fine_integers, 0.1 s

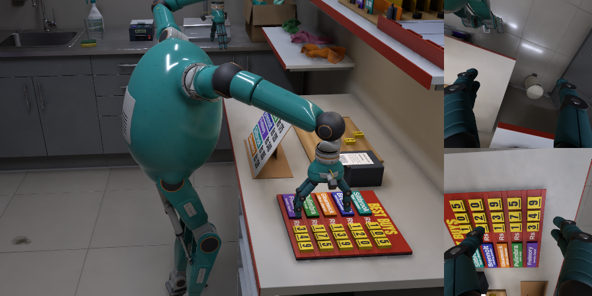R 174 -782 121, 1 -1 -100, -97 25 -1, 115, tips 0 -66 146, 12 66 147, -12 65 147. L 268 365 272, -1 0 -100, -3 100 0, 126, tips 0 75 145, 12 -74 147, -12 -74 147. Base. Camera -396 -1658 822, 28 84 -46, 95 -32 -1
17441,-78152,12104,-19228,24762,-219,11480,0,-6624,14599,1151,6602,14711,-1152,6530,14692,26802,36492,27203,418,-31274,-21,12610,0,7513,14545,1151,-7405,14655,-1152,-7405,14655,0,0,0

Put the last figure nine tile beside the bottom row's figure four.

20205,-77254,14318,-19155,24780,-64,12610,0,-7452,14593,1152,7378,14695,-1152,7361,14683,26817,36487,27197,446,-31285,-21,12610,0,7514,14545,1152,-7405,14655,-1152,-7405,14655,-20,-17,1
